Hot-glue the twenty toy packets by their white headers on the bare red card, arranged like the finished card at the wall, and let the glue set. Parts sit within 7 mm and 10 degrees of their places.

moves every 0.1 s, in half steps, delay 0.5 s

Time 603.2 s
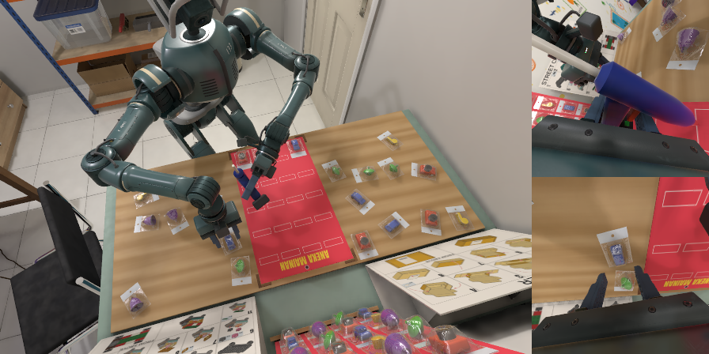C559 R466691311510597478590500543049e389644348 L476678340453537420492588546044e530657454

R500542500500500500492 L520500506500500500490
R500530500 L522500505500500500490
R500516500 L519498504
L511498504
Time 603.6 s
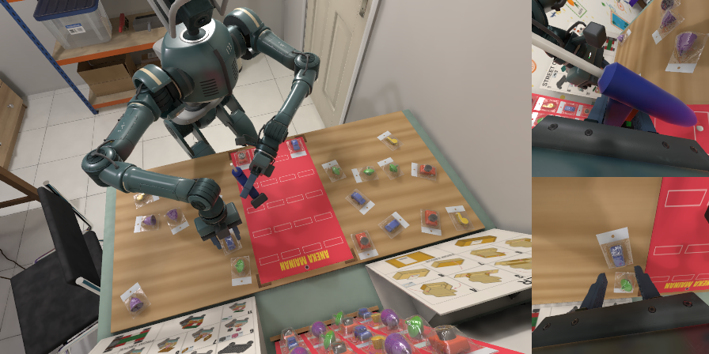C559 R466693311511597478590500544049e389645348 L475677341453537420492588546038e530655454

hold
hold
hold
hold
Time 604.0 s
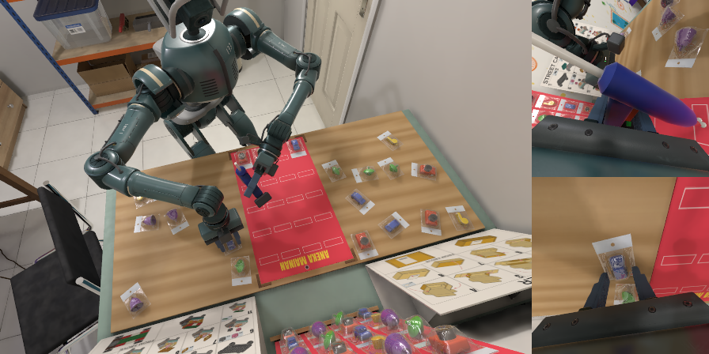C559 R466702311510597478590500544041e389647348 L479677342453537420492588546038e532657456

R500500500500500498497 L500488500500500500508
L500476500
L500458500500500500508
R500498502500500502497 L500446500
L500456500500500500508
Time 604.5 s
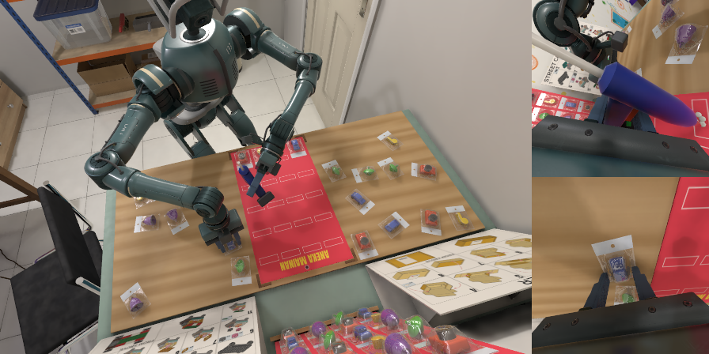C559 R466703311511597478590500544041e389648347 L480677342453537420492588546038e532658457

R500500500500500500497 L500474500
L500488500500500500508
hold
hold
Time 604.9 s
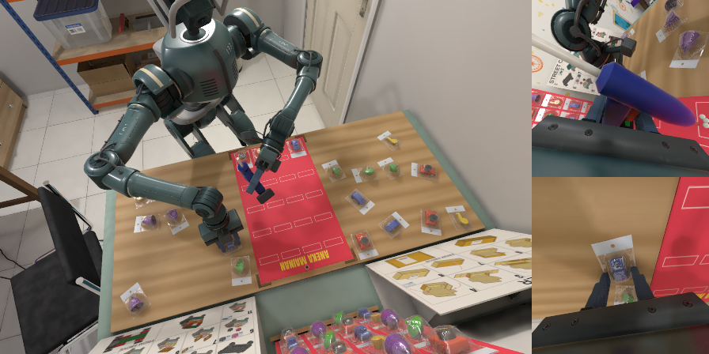C559 R466703311511597478590500544035e388648348 L480671342453537420492588546042e532655456

R500500500500500500497 L502500500
R500492500 L504500501
R500478500 L513500503500498500500
R500456500 L530498507500494500500
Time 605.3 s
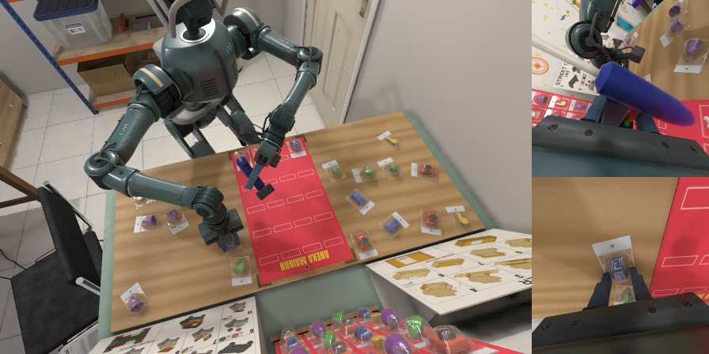C559 R466703311511597478590500544033e388648348 L480666342453537420492588546044e532651456

R499444502500502500500 L550498511500490500500
R497452505500512500500 L569500515500486500500
R494472508502526500500 L582500518500484500500
R488488517502550500500 L587500519500484500500
R482498527500574502500e504488501 L581500520502484500500
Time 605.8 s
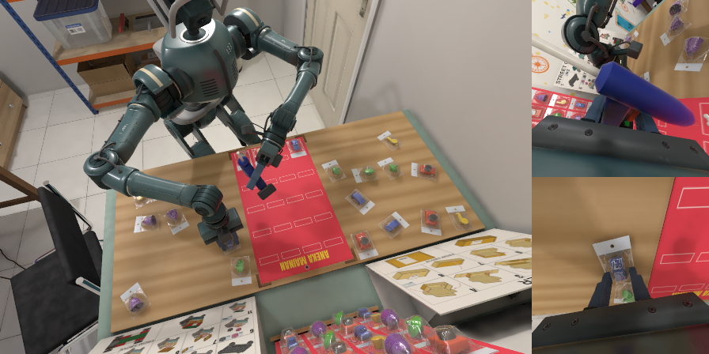C559 R466699311511597478590500544032e388647348 L482666343454537420491588546044e533652457

R476500538500588502500 L565498516502486500500
R474500549500596502500 L548498511500490500500
R475500559502600501500 L526502506
R479500567502602500500 L511500504
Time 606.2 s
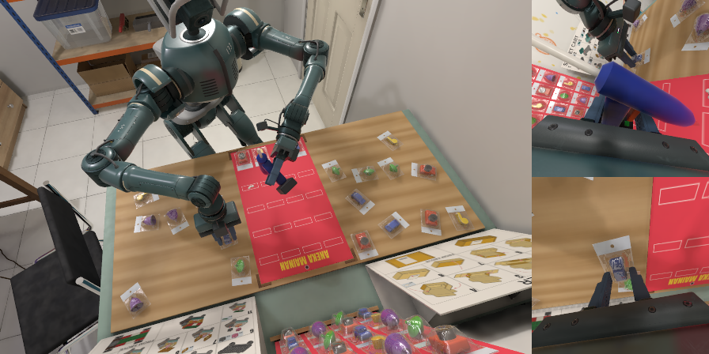C559 R465691312508597477595499530032e389644348 L497666346463537415486588545044e538650463

R484500572500602500500
R489500578500602502500e518488500
R499500584502600501500
R504500587502600501500
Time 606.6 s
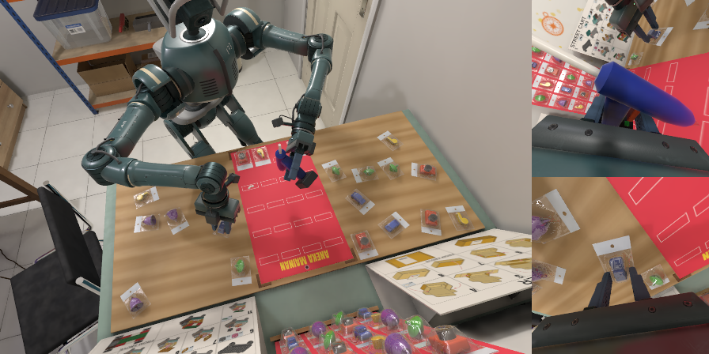C559 R460691321491597477594500465032e390643348 L510666349470537412482588544044e543649470

R512500588500602502500
R521500590500602500500
R531500587500602500500
R538498586500602502500e523488501
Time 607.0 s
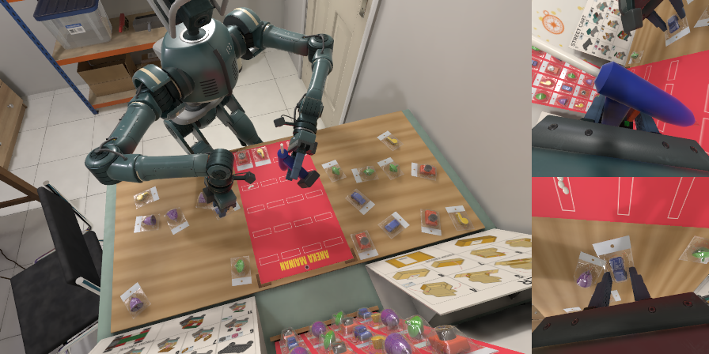C559 R457691337478597489544499410032e393642348 L511666349470537412482588544044e543649471

R545500580502600501500e525484502
R550500573500598500500
R547500559500586500500
R539498544502570500500
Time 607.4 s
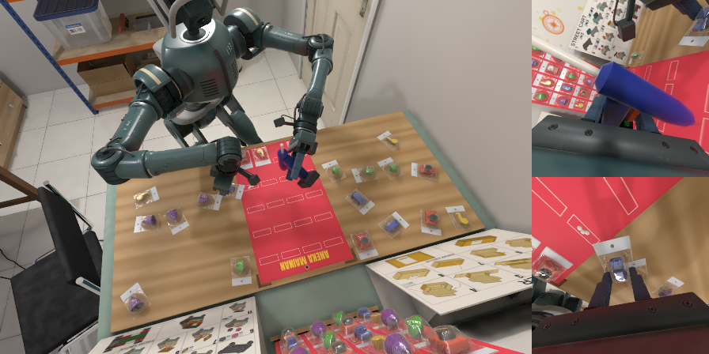C559 R460691357477597506471499404032e397641347 L511666349470537412482588544044e543649471

R527498527502544500500
R513500511500522500500
R505500503
R500500500500502500500
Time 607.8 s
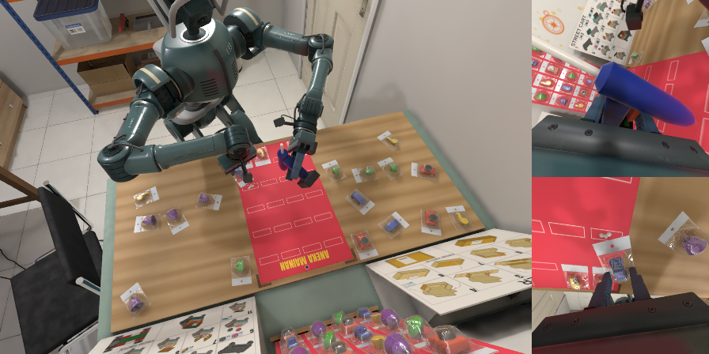C559 R470691373487597520415499448032e403639348 L511666349470537412482588544044e543649471

hold
R500500500
hold
hold
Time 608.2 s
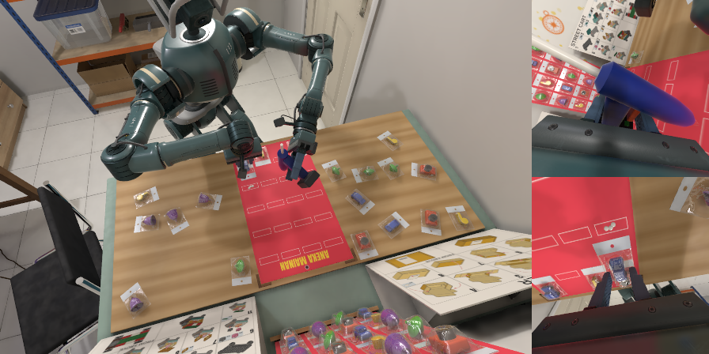C559 R475691378493597523403499474032e405638348 L511666349470537412482588544044e543649471

R501500494
R503504485
R502514483
R503526485500502498500
R502536491
R501542498
R500540500
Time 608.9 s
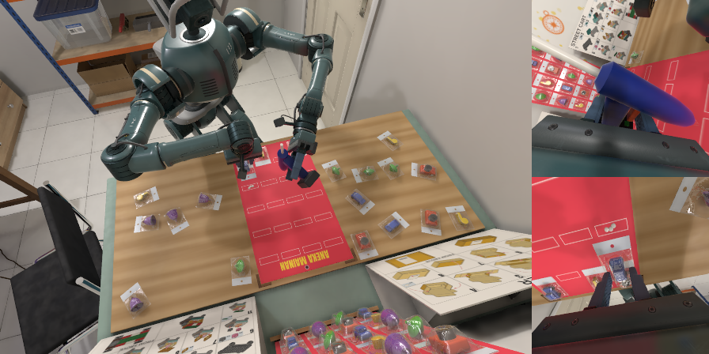C559 R475691377493597523403500474032e405638348 L511666349470537412482588544044e543649471

R500532500
R500520500
R500508500
hold
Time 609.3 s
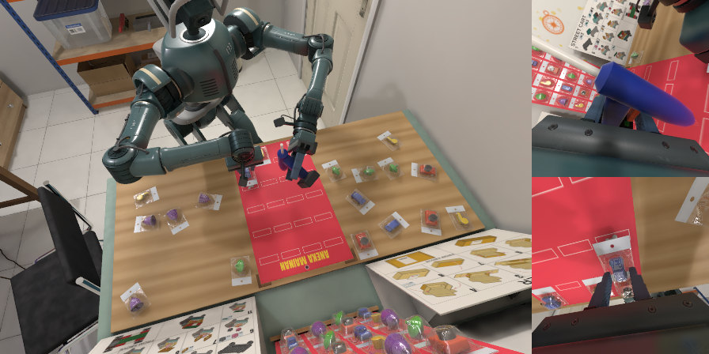C559 R476697375494597523403500475032e405640347 L511666349470537412482588544044e543649471

R500506500500500502515
hold
hold
hold
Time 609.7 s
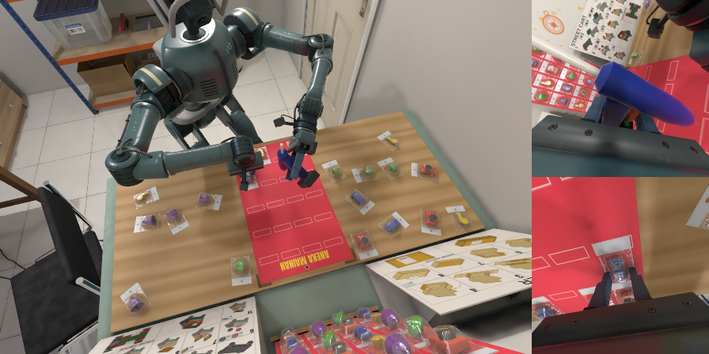C559 R476702375494597523403500475032e405643347 L511666349470537412482588544044e543649471

hold
hold
R498492500
R498478500
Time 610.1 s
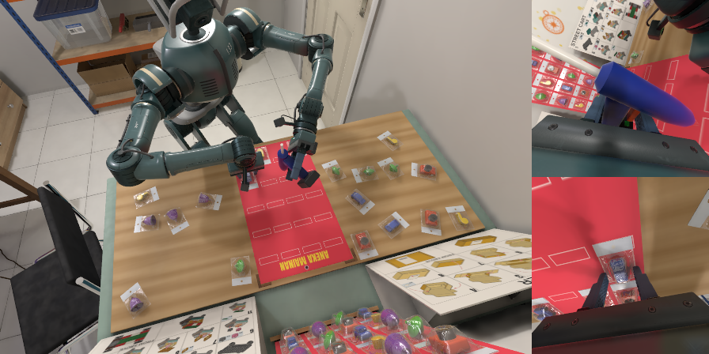C559 R476703375494597523403500475047e406643347 L511666349470537412482588544044e543649471

R500456500
R498442499500502498500
R494452491500510500500 L494500499
R487470480500520500514 L485500497500502500500
R474488461502538500500e451498501 L465500492500508500500
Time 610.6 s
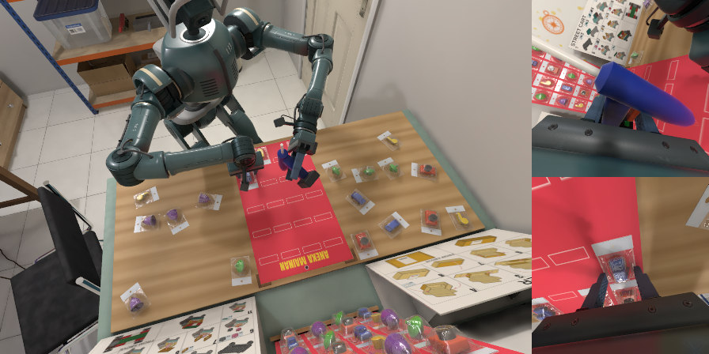C559 R475702375493597523403499475047e405643347 L511666349470537412482588544044e543649471

R464496441502556500500e433502503 L447502486500512500500
R455500422500568500500 L433516485500514500500
R453500410500574500500 L435530486500514500500
R449500405500576500500 L453542490500510500500
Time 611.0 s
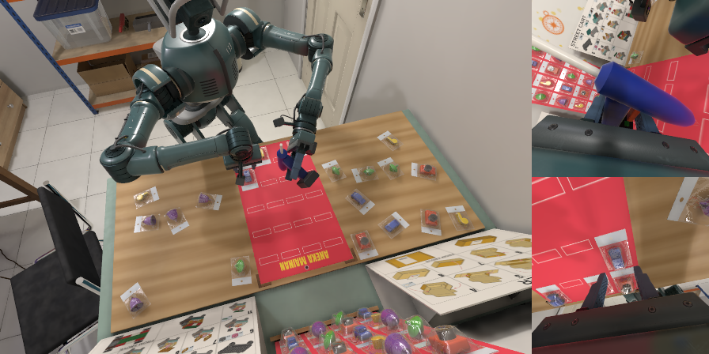C559 R475692373495597523402500480047e404640347 L510666349470537412482588544044e543649470

R448500401500576502500 L470542495500506500500
R445500396500576502500 L485534499
R442500392500576500500 L496520499
R437500387500578500500 L500508500
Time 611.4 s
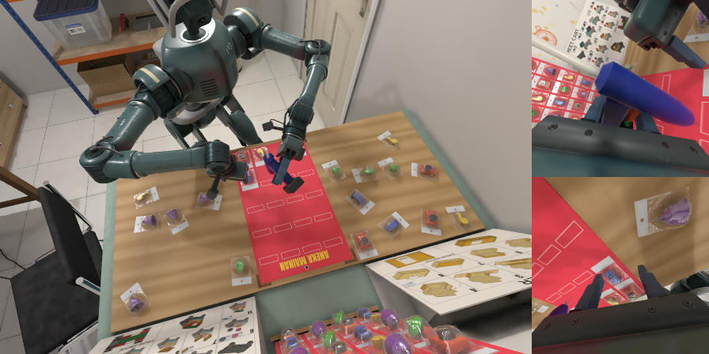C559 R466691359506597524403500523061e390640348 L498668346462538415486588545044e540651466

R434500386500576500500
R430500383500576500500
R425500382500576500500
R419500379500576502500e491498506
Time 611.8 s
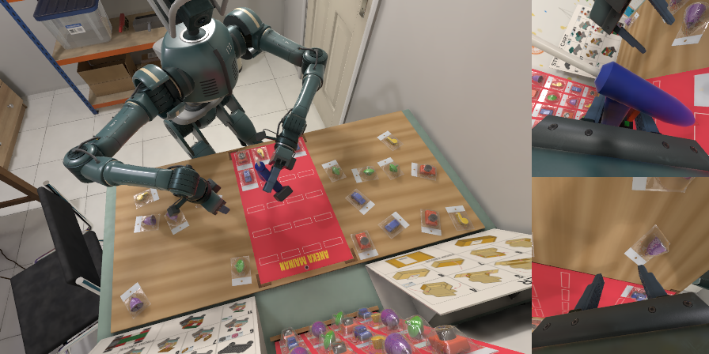C559 R455691337518597517432500573061e375645351 L493677345459538417488588546044e537657462

R415502380500576502500e502492500
R411500381498576500500
R407500384498576500500
R410500396500570500500
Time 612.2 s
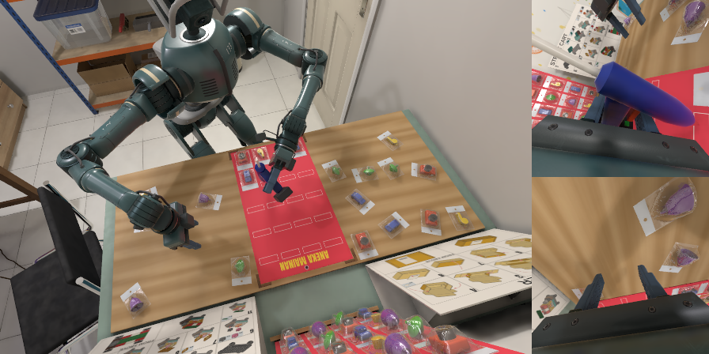C559 R440691312525597504483500599061e367648355 L493677345459538417488588546044e537658462

R422500411500560502500
R447500438499540502500
R471500464498522500500
R488500484498510500500
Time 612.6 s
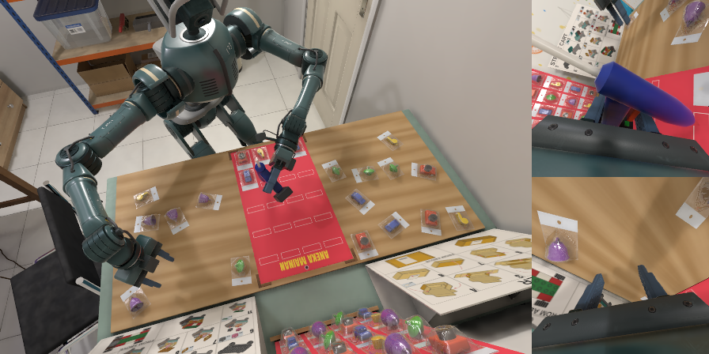C559 R420691286523597491540500592061e367647355 L493677345459538417488588546044e537657462

R499498494
hold
hold
hold
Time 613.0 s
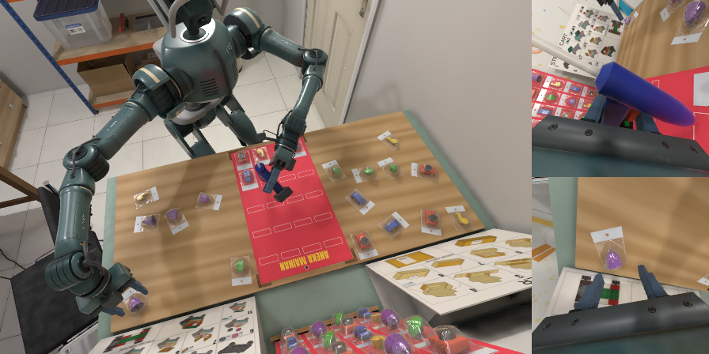C559 R405691270517597483571500570061e374646352 L493677345459538417488588546044e537657462

R500500500
hold
hold
R500504500 L500500500500500500490
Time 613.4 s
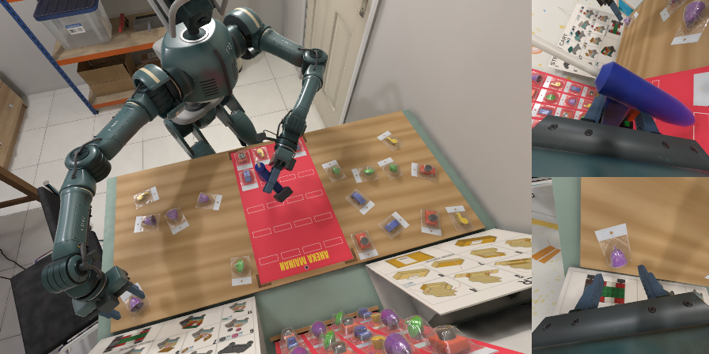C559 R404691269517597482573500568061e376646351 L493677345459538417488588546044e537657462

R500510498500498500500
R500524498 L500498500500500500490
R500538500 L502498501500500500490
R500544500 L511498504500500500490
R500542500500500500495 L522500505500500500490
R500528500 L524500507500500500490
R500512500 L518500506
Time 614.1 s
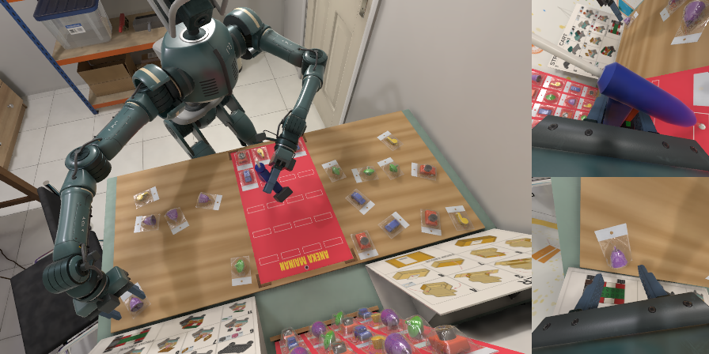C559 R404692269517597482573500568061e376646351 L493677345459538417488588546039e537658462

R500504500 L509498502
hold
hold
hold
